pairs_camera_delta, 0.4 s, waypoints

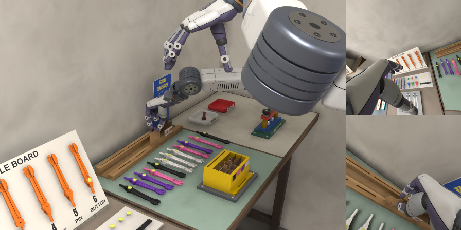R -62 42 1346, -10 90 42, -86 -29 42, 4, tips 15 33 124, 16 61 125, 6 43 74, -10 40 66, -21 39 59. L 53 -103 791, -3 92 39, 98 10 -15, 96, tips 15 12 123, 21 -106 124, 4 -106 125, -13 -107 122, -28 -104 102. Base. Camera 643, 4 -92 -39

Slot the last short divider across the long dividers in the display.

R: position x=+0 y=+1 z=+0 grip=-4 thumb thumb_x=+0 thumb_y=+5 thumb_z=+0 index index_x=+1 index_y=-5 index_z=+0 middle middle_x=+0 middle_y=+0 middle_z=+0 ring ring_x=+0 ring_y=+0 ring_z=+0 little little_x=+0 little_y=+0 little_z=+1 | L: position x=+0 y=+0 z=+0 | base forward=+0 left=+0 turn_left=+0.0
